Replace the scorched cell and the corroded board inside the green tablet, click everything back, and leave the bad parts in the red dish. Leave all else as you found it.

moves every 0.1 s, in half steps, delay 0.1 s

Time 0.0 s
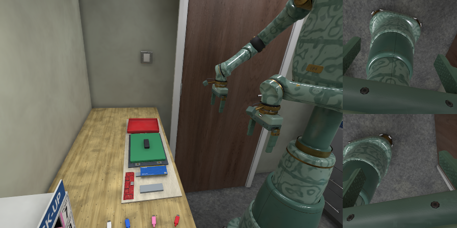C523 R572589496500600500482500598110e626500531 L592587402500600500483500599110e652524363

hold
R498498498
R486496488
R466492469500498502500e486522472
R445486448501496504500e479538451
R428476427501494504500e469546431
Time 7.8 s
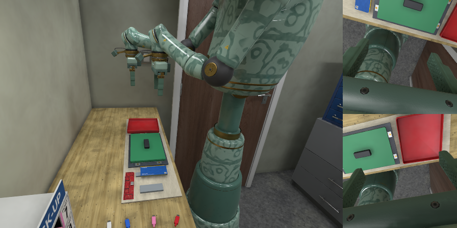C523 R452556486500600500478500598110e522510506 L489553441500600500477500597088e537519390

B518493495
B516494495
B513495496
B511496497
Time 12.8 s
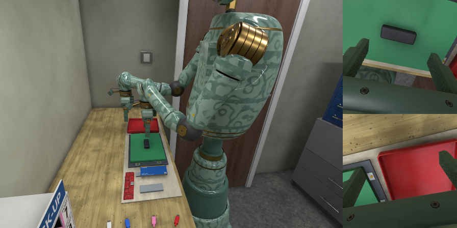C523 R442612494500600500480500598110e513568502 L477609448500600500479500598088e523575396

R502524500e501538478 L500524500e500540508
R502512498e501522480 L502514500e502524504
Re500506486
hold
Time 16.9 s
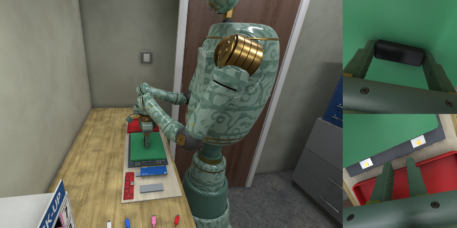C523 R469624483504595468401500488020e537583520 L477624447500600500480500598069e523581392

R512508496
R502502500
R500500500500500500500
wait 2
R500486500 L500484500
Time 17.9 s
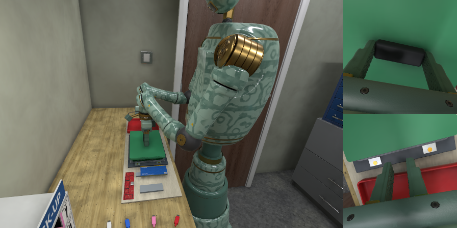C523 R471621480504595468401500490020e538583518 L475620444500600500480500598069e522580391

R500498490e484486555 L489504484
R500500502500502500500e469476577
Re465470579
Re462466573
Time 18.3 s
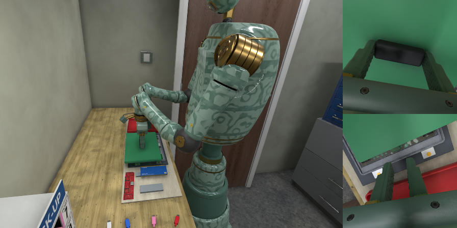C523 R471621478500595470400499499020e534579531 L472620441500600500480500598069e521580389

R500498498500500498514e460460565 L500498498
R503496482504524498500e465470537 L479498471
R507494460512558498500 L448500432
R508494440516578495500 L427500402
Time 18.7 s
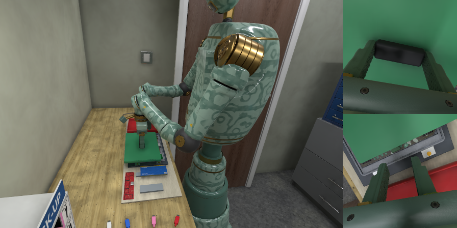C523 R471621477499596471400500505034e528574539 L471620439500600500480500598069e520579388

R508496432518584493500 L422498393
R510500436518586491500 L420500395
R514504437516588487500 L420502397
R516508437514586486500e508518388 L422504397
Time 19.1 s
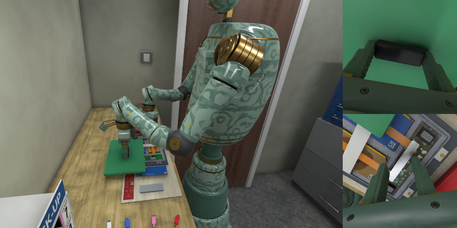C523 R473620464491599487419500559034e526578525 L455621418500600500480500598069e514575377

R516510433511586484500 L422506397
R514510441510574486500 L422514397
R513508458506556490500 L424524399
R507506476502534494500 L435524412
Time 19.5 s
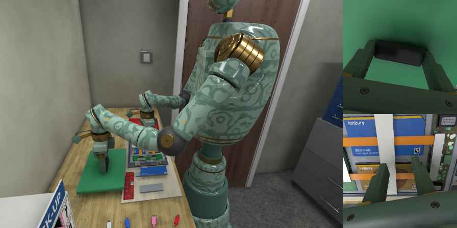C523 R476623450498600500470500595034e528581499 L437623394501600500480500598069e503566368

L450518434
L471510461
R502498502500500500500 L489504484
hold
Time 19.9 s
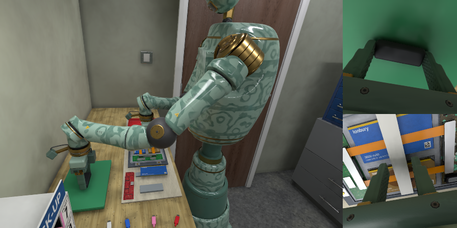C523 R477623448500600500480500598034e529580497 L428627382500600500480500598069e498562368

hold
hold
R500500500
L500498502
L500498504
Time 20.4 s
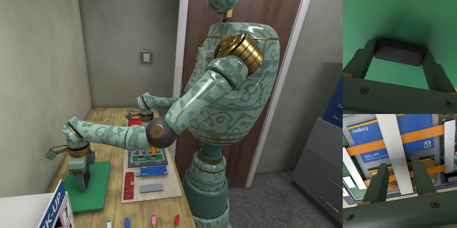C523 R477623448500600500480500598034e529580497 L428627382500600500480500598069e498562368

hold
hold
hold
R502514498 L500508500
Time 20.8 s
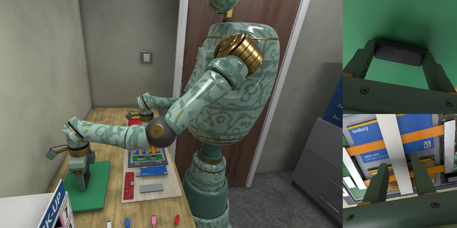C523 R477623448500600500480500598034e529580497 L428627382500600500480500598069e498562368

R502528496498498502500 L502516500
R500524498 L502514500
R500512500500500500481 L502506500500500500519
R502502500 L500502500
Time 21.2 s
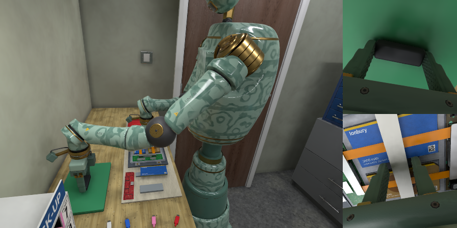C523 R477628447500600500480500598023e528580499 L428629382500600500480500598081e498562369

hold
hold
R502498500500500500491 L502496500
R502492500 L502480500
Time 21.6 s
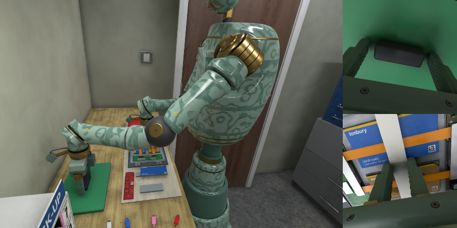C523 R477628447500600500480500598023e528580499 L428629382500600500480500598088e498562369

R502482500 L504464502
R502468500 L519466515
R498466502500496500500 L537480531500500500460
R480476509500480500500 L556490546500500500460
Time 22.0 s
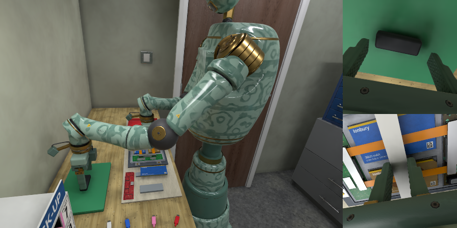C523 R477623447500600500479500598023e529580497 L431624385500600500480500598070e502564367

R461488515500458500500 L566490558500500498460
R441496524500438500500 L572490564500500498473
R429498528500422500500 L572490566e542528499
R423500529498416500500 L574494564
